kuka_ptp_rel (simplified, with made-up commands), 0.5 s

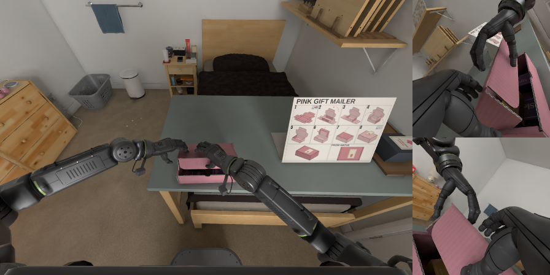R joints 10 28 -41 122 22 -35 13, 445 15 943, 36 46 -81, 61 54 58, 59, tips 13 3 105, 18 75 105, 3 75 105, -11 75 103, -23 76 91. L joints 42 59 -66 112 90 -26 -29, 461 111 928, 12 -36 -93, -46 81 -37, 63, tips 12 -2 105, 18 -79 105, 4 -76 106, -11 -77 103, -23 -76 91. Torso joints 775. Base. Head 0 50. Camera 129 1 1441, 64 0 -77, 0 -100 0

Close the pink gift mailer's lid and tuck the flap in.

R: PTP_REL {A1 -2.22, A2 0.11, A3 -0.94, A4 -3.24, A5 -1.03, A6 4.86, A7 -1.19}
R: GRIP(56.7)
L: PTP_REL {A1 -0.76, A2 -0.33, A3 -1.60, A4 0.42, A5 -5.66, A6 -0.34, A7 4.21}
L: GRIP(62.1)
L: SET_index({index_x -0.4, index_y 1.0, index_z 0.8})
